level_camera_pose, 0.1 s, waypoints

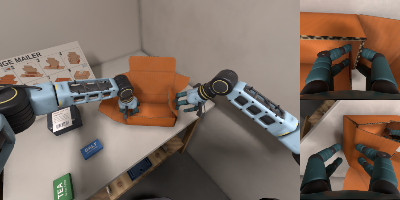R 144 461 381, -42 86 28, -90 -43 -4, 30, tips 18 -27 131, 19 19 130, -19 26 132, -19 -26 131. L -101 540 414, 1 97 24, -100 0 3, 0, tips 18 11 128, 19 -3 127, -19 -6 126, -19 7 127. Base. Head -6 48. Camera 567, 0 74 67, 100 0 0
R536615345458586528410457496030t500500500i500500500m500500500r500500500 L475635353501597524400500503000t500500500i500500500m500500500r500500500 B500500500 E500500

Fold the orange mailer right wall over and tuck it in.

R534616346457586528410456496052t500495500i500519502m500506500r500495500 L474637353501597522400500503000t501490496i500515491m500517491r500482491 B501500501 E496497
